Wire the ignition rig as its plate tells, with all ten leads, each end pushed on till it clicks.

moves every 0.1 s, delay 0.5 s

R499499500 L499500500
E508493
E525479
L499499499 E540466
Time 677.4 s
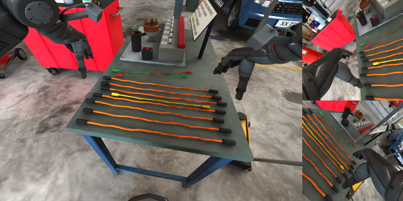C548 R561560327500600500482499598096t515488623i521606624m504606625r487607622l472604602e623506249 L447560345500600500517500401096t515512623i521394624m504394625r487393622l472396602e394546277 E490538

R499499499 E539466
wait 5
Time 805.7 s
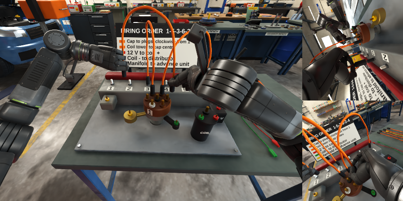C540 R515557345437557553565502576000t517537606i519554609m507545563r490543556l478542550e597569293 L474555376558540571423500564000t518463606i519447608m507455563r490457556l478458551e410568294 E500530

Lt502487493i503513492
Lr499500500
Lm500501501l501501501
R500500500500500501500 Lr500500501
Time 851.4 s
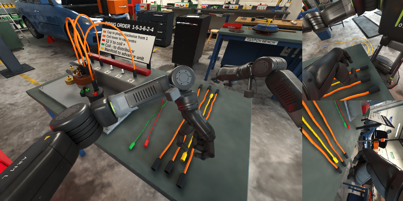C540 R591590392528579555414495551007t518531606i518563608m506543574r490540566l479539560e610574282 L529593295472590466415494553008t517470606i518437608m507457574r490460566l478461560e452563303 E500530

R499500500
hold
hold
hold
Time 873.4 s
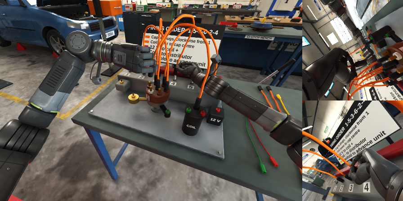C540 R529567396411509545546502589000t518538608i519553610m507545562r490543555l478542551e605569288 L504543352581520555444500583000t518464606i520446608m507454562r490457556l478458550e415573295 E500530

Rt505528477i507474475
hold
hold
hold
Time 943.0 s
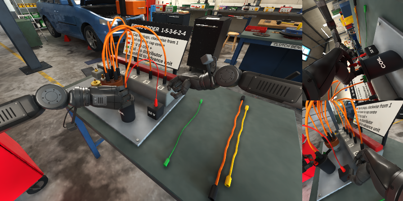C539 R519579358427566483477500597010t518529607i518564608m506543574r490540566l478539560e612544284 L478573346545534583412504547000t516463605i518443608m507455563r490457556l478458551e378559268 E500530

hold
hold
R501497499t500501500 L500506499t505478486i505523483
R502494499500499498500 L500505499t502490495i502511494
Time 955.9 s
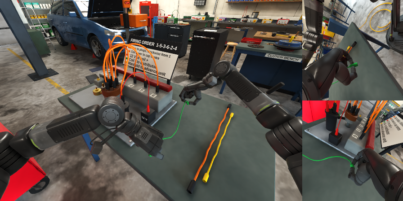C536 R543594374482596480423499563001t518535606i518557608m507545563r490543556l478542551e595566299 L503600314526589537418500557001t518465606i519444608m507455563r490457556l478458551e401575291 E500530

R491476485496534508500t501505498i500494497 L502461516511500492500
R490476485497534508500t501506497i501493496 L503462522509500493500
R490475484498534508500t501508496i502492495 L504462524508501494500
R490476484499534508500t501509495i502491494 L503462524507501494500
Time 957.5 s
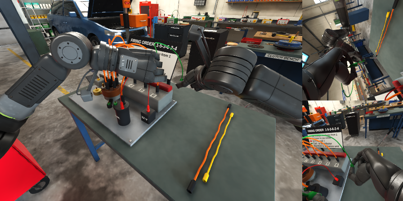C536 R525554351448568552570500571001t517535606i518557608m507545563r490543556l478542551e603553295 L506539342554539575419500559001t518465606i519444608m507455563r490457556l478458551e404561295 E500530

hold
hold
hold
R500500499 L500500498
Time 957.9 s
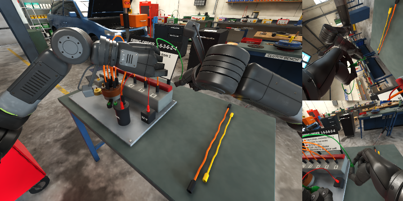C536 R525553350450568554574500568001t517534606i518557608m507545563r490543556l478542551e601553296 L506538343555538575419500559001t518465606i519444608m507455563r490457556l478458551e404560296 E500530

hold
hold
hold
B500501499
B499506496
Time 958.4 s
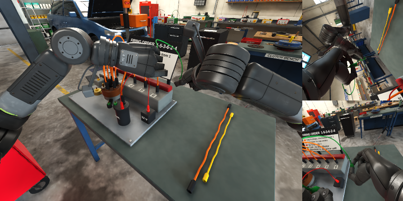C536 R525553350450568554573500568001t518535607i518557608m507545563r490543556l478542551e601553296 L506538343555538575419500559001t518465606i519444608m507455563r490457556l478458551e404561296 E500530

B499512493
B498519488
B498526484
B497533480
B496538477
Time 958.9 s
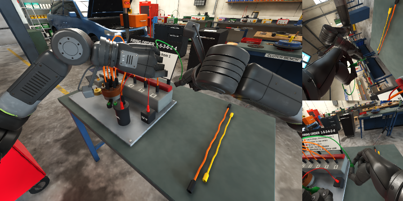C536 R525553350450568554573501568001t518535607i518557608m507545563r490543556l478542551e600553296 L506538343554538575419500559001t518465606i519444608m507455563r490457556l478458551e403561295 E500530

B496544474
B496549471
B496554467
B495558464
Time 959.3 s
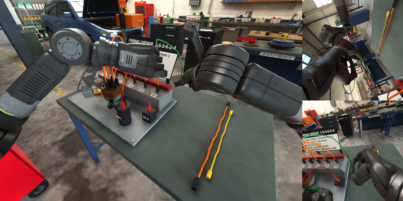C536 R525553350450568554573500568001t518535607i518557608m507545563r490543556l478542551e600553296 L506538342554538575419500559001t518465606i519444608m507455563r490457556l478458551e403561295 E500530

B495563462
B495566460
B496568458
B496572456
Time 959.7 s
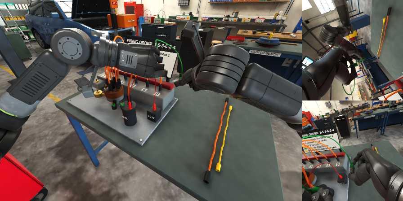C536 R525553351450568554573500568001t518535607i518557608m507545563r490543556l478542551e600553296 L506538343554538575419500559001t518465606i519444608m507455563r490457556l478458551e404561296 E500530

B495573456
B495574455
B495574454
B495575454
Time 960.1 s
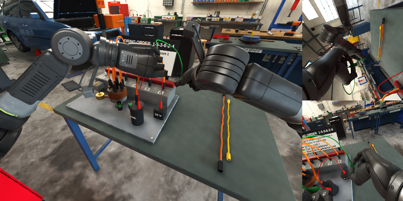C536 R525553351450568554573500568001t518535607i518557608m507545563r490543556l478542551e601553296 L506538343554538575419500559001t518465606i519444608m507455563r490457556l478458551e404561296 E500530

B495575455
B495573456
B495572456
B495568458
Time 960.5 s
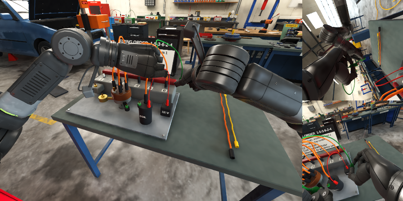C536 R525553351450568554573500568001t518535607i518557608m507545563r490543556l478542551e601553296 L506538343555538575419500559001t518465606i519444608m507455563r490457556l478458551e404561296 E500530

B495566460
B495561462
B496557465
B496553467
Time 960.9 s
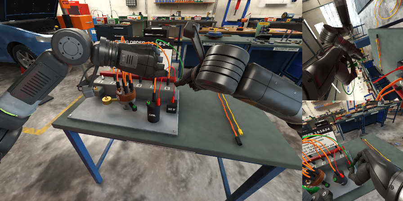C536 R525553351450568554573500568001t518535607i518557608m507545563r490543556l478542551e601553296 L506538343555538575419501559001t518465606i519444608m507455563r490457556l478458551e405561296 E500530

B496549470
B496543474
B497537478
B497532481
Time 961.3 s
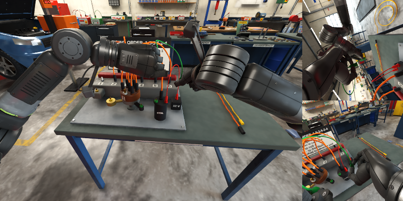C536 R525553351450568554573500568001t518535607i518557608m507545563r490543556l478542551e602553296 L506538343555537575419501559001t518465606i519444608m507455563r490457556l478458551e405561296 E500530

B498525484
B498519488
B499512493
hold
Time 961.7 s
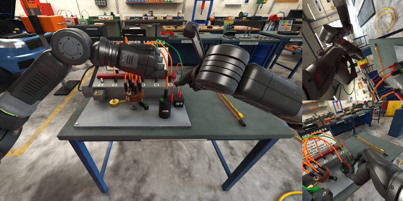C536 R525553351450568554573500568001t518535607i518557608m507545563r490543556l478542551e602553296 L506538343555537575419501559001t518465606i519444608m507455563r490457556l478458551e405561296 E500530

hold
hold
hold
hold
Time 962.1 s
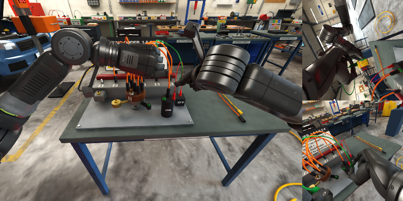C536 R525553351450568554573500568001t518535607i518557608m507545563r490543556l478542551e602553296 L506538343555538575419501559001t518465606i519444608m507455563r490457556l478458551e405561296 E500530

hold
hold
hold
hold
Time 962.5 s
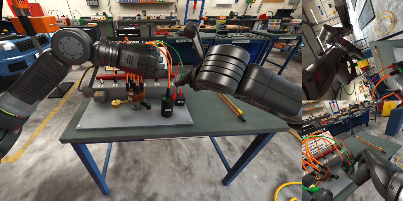C536 R525553350450568554573500568001t518535607i518557608m507545563r490543556l478542551e601553296 L506538343555538575419500559001t518465606i519444608m507455563r490457556l478458551e404561296 E500530

R500506499 L502499505
R499515498500501500500 L504500514500501500500
R497529497500502500500 L507501528500502500500
R496541497501503500500 L509502540500502500500
R495552497501503500500t500505497i502493496e501527498 L512503549500503500500
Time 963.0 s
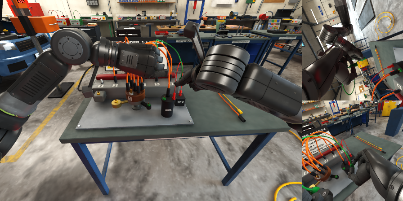C536 R525553350450568554573500568001t518535607i518557608m507545563r490543556l478542551e601553296 L506538343555538575419500559001t518465606i519444608m507455563r490457556l478458551e404561296 E500530

R494556497501503501500e500529497 L513502553501503500500
R493551499501502501500e496527498 L511502547501502500500t500494498i501506497
R490543502501502500500e492524501 L508501536501501500500t500493497i501507496
R487528509e487515505 L504500522500501500500t501492496i502508495
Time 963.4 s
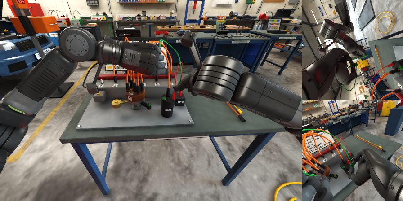C536 R524562350451568555575500567001t518535607i518557608m507545563r490543556l478542551e601559296 L508539351556538574420501560001t518465606i519444608m507455563r490457556l478458551e411561299 E500530

R484516515501501499500 L501498511t501493497i501507497
R482508519501500498500 L500499503t501496498i501504498
R482505521501500498500
R482503522
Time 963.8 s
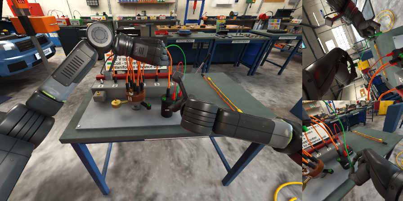C536 R521584350452567557577500564001t517534606i520556608m507545563r490543556l478542551e599570295 L513540371559538571423500563001t518465606i519444607m507455563r490457556l478458551e425559304 E500530

R483503522501500499500 L499499499
R483503521502500499500t500507497i500493495e480498509
R483502522502500499500t500505498i500494496
R482502521501500499500t501507497i501493495
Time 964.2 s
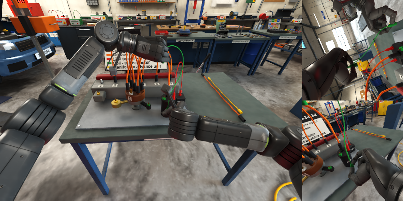C536 R515591356454567558577498563001t517534606i520556608m507545563r490543556l478542551e592573298 L514540376559538571423501564001t518465606i519444608m507455563r490457556l478458551e429557305 E500530

R482503521501500499500t501505498i502493496
R483503521501500499500t501507497
R484503520501500499500t501505498
R487502516501500499500t500507497i500492495e482497504
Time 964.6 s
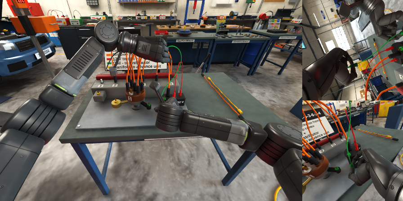C536 R508592366455567560577496563001t517534606i519557608m507545563r490543556l478542551e584572302 L514540376559538571423500564001t518465606i519444608m507455563r490457556l478458551e429557305 E500530

R490501512t500505498i500494496
R494499507
hold
R500499500
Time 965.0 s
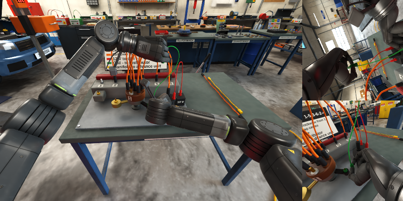C536 R501594375456567560577494563001t517534606i520556608m507545563r490543556l478542551e575573304 L514540376559538571423500564001t518465606i519444608m507455563r490457556l478458551e429557305 E500530

hold
hold
hold
hold
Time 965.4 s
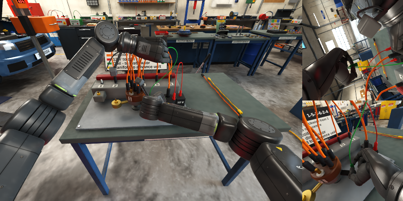C536 R497595380457567561577493563001t517534606i519557608m507545563r490543556l478542551e571572305 L514541376559538571423500564001t518465606i519444608m507455563r490457556l478458551e429558305 E500530

hold
R501498499
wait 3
R498499499499500500500
R497500499498500500500
R497501499
R499503499
R500504499
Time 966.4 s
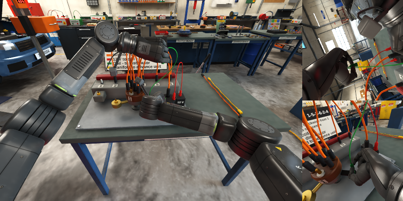C536 R497595380457567561577493563001t517534606i519557608m507545563r490543556l478542551e571572305 L514541376559538571423501564001t518465606i519444608m507455563r490457556l478458551e429558305 E500530

R500504499
hold
hold
Rt501506498i502493496
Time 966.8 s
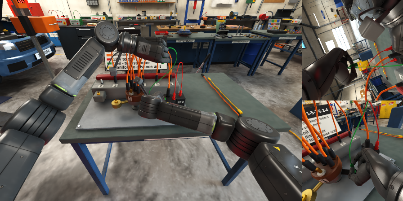C536 R496596380457568559577494563001t517534606i519557608m507545563r490543556l478542551e570573305 L514541376559538571423501564001t518465606i519444608m507455563r490457556l478458551e429558305 E500530

Rt501508497i502492495
Rt501509496i502491494
R501501499t501510495i501489493
R501503499t501512494i501487492
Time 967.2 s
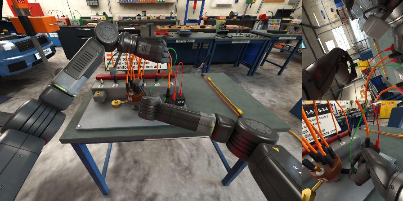C536 R496597380457568560577494563001t517534606i519557608m507545563r490543556l478542551e570573305 L514541376559538571423500564001t518465606i519444608m507455563r490457556l478458551e429558305 E500530

R501505499t501514493i501486491
R501507499t502517491i503484489
R501509498t502520489i503481487
R502510498t502522487i504479485
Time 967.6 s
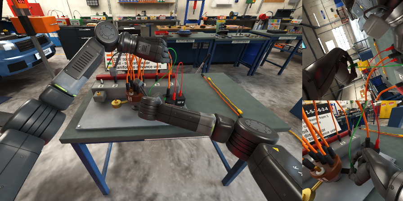C536 R496597380457568559577494563001t518535606i520556608m507545563r490543556l478542551e570574305 L514541376559538571423501564001t518465606i519444608m507455563r490457556l478458551e429558305 E500530

R501509499t501524484i505477483
Rt501526482i506475480
hold
hold
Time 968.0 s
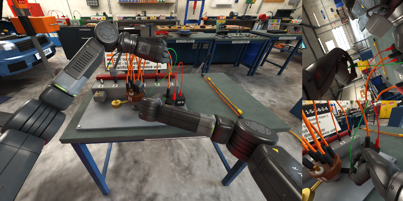C536 R496599380456567560577494563001t520535606i519556608m507545563r490543556l478542551e570575305 L514541376559538571423500564001t518465606i519444608m507455563r490457556l478458551e429558305 E500530

R501505499t500516491i503485490
R501504499t500501499i500498499
R500502499500500500500t500499500i500501500
R500499499501500500500t500498500i500502500 L501501499
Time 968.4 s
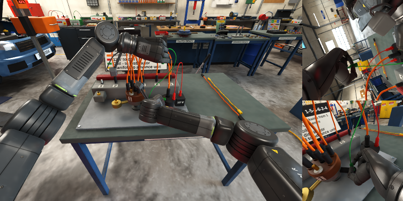C536 R496600380456567560577494563001t520535606i519557608m507545563r490543556l478542551e570575305 L514541376559538571423500564001t518465606i519444608m507455563r490457556l478458551e429558306 E500530

Rt500497500i500503500 L501506499
R500496499t500497500i500503500 L501513500
R502495497t499494501i499506500m500499504r500499502l500499501e502495501 L502518500t502495498
R504494494499500501500t498497500m500499506r500498506l501498505 L503521500
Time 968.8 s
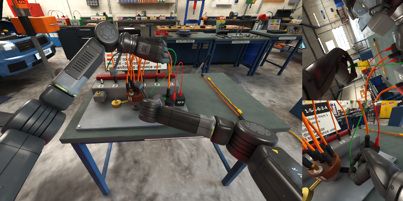C536 R496600380456568559577494563002t520534606i519557608m507545563r490543556l478542551e570575305 L514541376559538571423501564001t518465606i519444608m507455563r490457556l478458551e429558305 E500530

R509491490497501501500t498499500m500500506r500499504l500499504 L503523501
R513489485495501502500m500500506r500497504l501498504 L503523501
R520488477t499501500m500500505r500498504l501499504 L503523501
R528488470497500501500i499502500m500500504l501499504 L504522501e500510499
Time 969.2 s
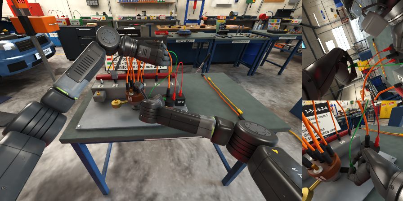C536 R496599379456567560577493563008t520530606i518561608m507544564r490543556l478542551e571575305 L514546376559538571423501564001t518465606i519444608m507455563r490457556l478458551e429561305 E500530

R536489461i499503500e539497488 L505522501501500501500
R537488455i500501500r500500502e541496485 L504522501
R535488454l500500501e540497483 L503523500
R532489458r500501501e535498483 L502523501
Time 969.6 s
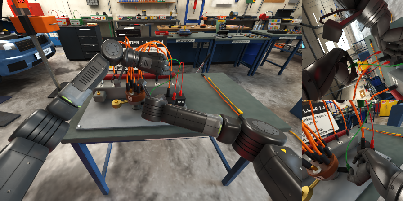C536 R501595373455569557577498563009t518529606i518562607m507544572r490540562l479539556e577573304 L516555377559538571423501564001t519465606i519444608m507455563r490457556l478458551e429567304 E500530

R523492469r500501501e524498487 L502523501
R514496481m500500501 L502523502
R506498491 L502524502
L501522502
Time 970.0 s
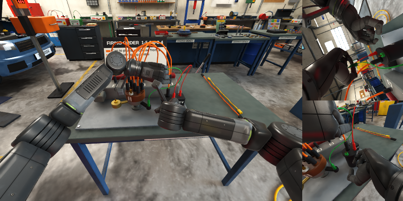C536 R515591357455569556577499563010t518529606i518565608m507544574r490539565l479539559e592572299 L517565378559538571423499564001t519465606i519444608m507455563r490457556l478458551e428572303 E500530

L501519501
L501514500
L501508499
L500503499
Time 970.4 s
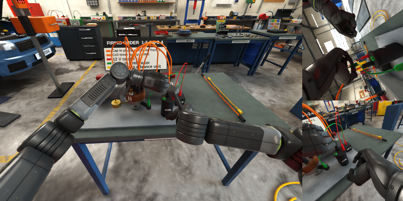C536 R522589348455570556577500563010t518529606i518565608m507544574r490540566l479539560e600571295 L518575379559538571423499564001t519465606i519444608m507455563r490457556l478458551e429577303 E500530

hold
hold
hold
hold
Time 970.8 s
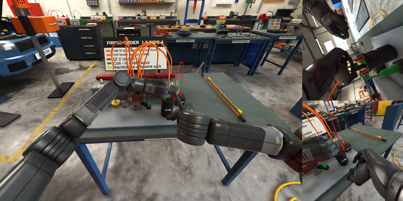C536 R522589348455570556577500563010t518529606i518565608m507544574r490540566l479539560e600571295 L518582380559538571423500564001t519465606i519444608m507455563r490457556l478458551e430581302 E500530

R499499499
hold
hold
R499499499
hold
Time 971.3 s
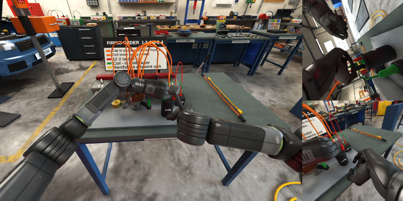C536 R522589348455570556577500563010t518529606i518565608m507544574r490540566l479539560e600571295 L518582380559538571423499564001t519465606i519444608m507455563r490457556l478458551e430581302 E500530

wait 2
L499500498
L499501498
L499503498
L500503499
L500504499
L500503499
hold
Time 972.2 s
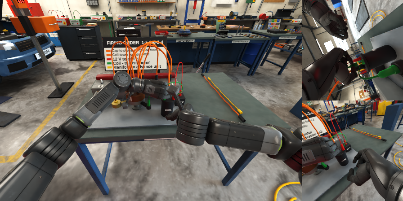C536 R522589348455570556577500563010t518529606i518565608m507544574r490540566l479539560e600571295 L518583380559538571423499564001t519465606i519444608m507455563r490457556l478458551e430581301 E500530

L499501499t500493497i501507497
Lt500492497i501508496
Lt501491496i502509495
L500500499t501490495i502510494
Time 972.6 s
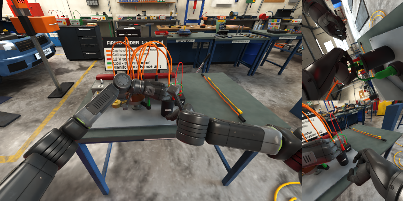C536 R522589348455570556577500563010t518529606i518565608m507544574r490540566l479539560e600571295 L518584380559538572423499564001t518465606i519444607m507455563r490457556l478458551e430582301 E500530

L499502499t502483490i503517489m500500501r500500501
L499505499t504475483i504524482
L498507500t505474482i506524481
L498509500i506525480
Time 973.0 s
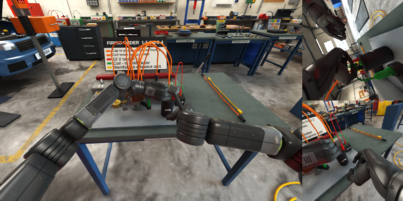C536 R522589348455570556577500563010t518529606i518565608m507544574r490540566l479539560e600572295 L518584380559538571423500564000t517465606i519444608m507455563r490457556l478458551e430582301 E500530

L498511500t505474482m500500499r500500499
L498513500
L498511500
L498511500
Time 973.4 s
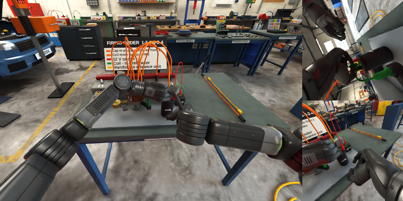C536 R522589348455570556577500563010t518529606i518565608m507544574r490540566l479539560e600572295 L518585380559537572423500564000t517464606i519444608m507455563r490457557l478458551e430583301 E500530

hold
hold
L499507500t506476484i506523482m500500501r500500501
L499504499t504487494i503512491m500501505r500501502l500501501
